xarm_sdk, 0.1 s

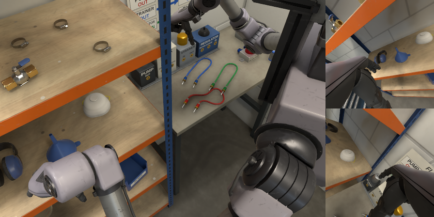R 485 -298 346, 0 1 -100, 100 -1 0, 70, tips 15 -12 123, 26 102 125, 5 43 75, -11 40 67, -27 37 60. L 487 386 347, 0 0 -100, -100 0 0, 96, tips 15 12 123, 26 -105 124, 5 -106 125, -16 -106 122, -40 -102 103. Base. Camera 117 501 996, 31 -55 -78, -89 -46 -4
right.set_servo_cartesian([485.3, -298.3, 346.3, -179.8, -0.4, 89.7])
right.set_gripper_position(617)
right.move_thumb(15.0, -11.7, 123.2)
right.move_index(25.6, 102.5, 124.9)
right.move_middle(5.0, 43.4, 74.7)
right.move_ring(-11.3, 39.9, 66.8)
right.move_little(-26.8, 36.7, 60.5)
left.set_servo_cartesian([486.6, 386.3, 346.7, -180.0, 0.1, -90.0])
left.set_gripper_position(850)
left.move_thumb(15.0, 12.0, 123.1)
left.move_index(25.9, -105.4, 124.4)
left.move_middle(5.0, -106.2, 125.3)
left.move_ring(-16.1, -106.3, 121.7)
left.move_little(-39.7, -102.0, 103.2)
base.move(0.0, 0.0, 0.0)

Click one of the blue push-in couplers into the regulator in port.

right.set_servo_cartesian([485.6, -300.2, 339.5, -177.4, -6.0, 86.1])
right.set_gripper_position(491)
right.move_thumb(15.0, -1.7, 124.2)
right.move_index(24.6, 89.5, 125.9)
right.move_middle(5.0, 43.6, 74.1)
right.move_ring(-11.1, 39.9, 66.5)
right.move_little(-26.7, 36.6, 60.1)
base.move(-0.2, -0.1, 0.0)
